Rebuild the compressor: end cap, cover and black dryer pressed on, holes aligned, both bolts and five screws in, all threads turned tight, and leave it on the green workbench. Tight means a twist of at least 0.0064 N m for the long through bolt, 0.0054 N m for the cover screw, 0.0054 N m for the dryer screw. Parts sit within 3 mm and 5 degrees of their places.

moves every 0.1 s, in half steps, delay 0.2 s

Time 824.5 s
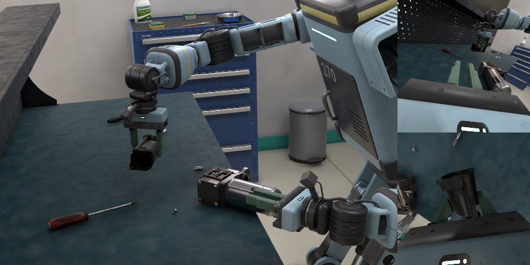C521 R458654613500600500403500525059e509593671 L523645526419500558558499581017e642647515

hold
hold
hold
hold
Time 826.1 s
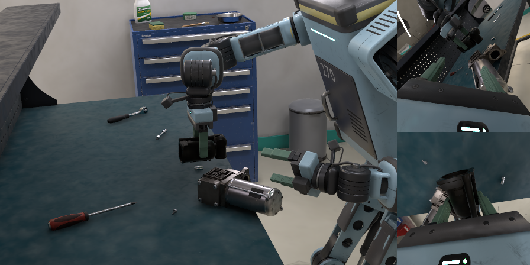C521 R500650606499600500492500600059e511603681 L539646577418500557520594529085e660646553

R519498495498518499500 L506502522486500508500
R518498497498516499500 L507502523489502507500
R517496499500516500500 L507502523488502509500
R518496497500514500500 L506502522488500509500
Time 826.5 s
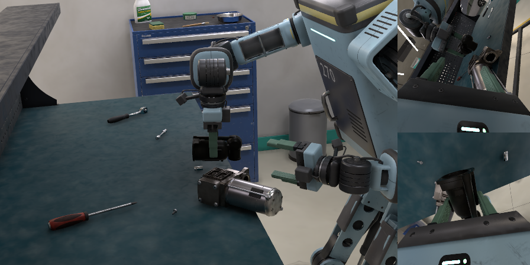C521 R505650605500600500507500600059e512604680 L541646582418500557512598517085e662645556

R519498495500514500500 L507502520489500507500
R518498497500516500500 L507500523488500509500
R518498497500516500500 L503498523487500511500e504500451
R518498497500516500500 L503500523486500508500e493502368
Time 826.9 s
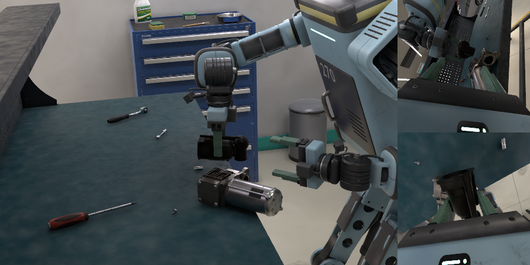C521 R509649604499600500519500598059e512606680 L542647587418500557505600508085e664644558

R537496492500532500500 L506504513491500504500e488498372
R568492487498558499500 L505502503496500502500e492496439
R569494490498556499500 Le498500485
R535496495500530500500
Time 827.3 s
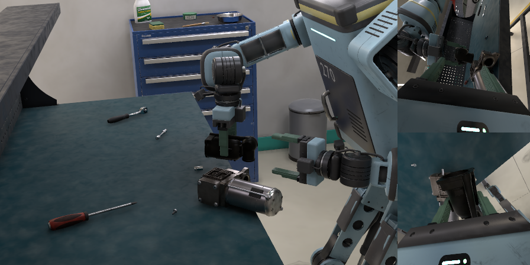C521 R516648602499600500540500592059e513607678 L544647591418500557500600500085e663643540

R507500500
hold
hold
hold
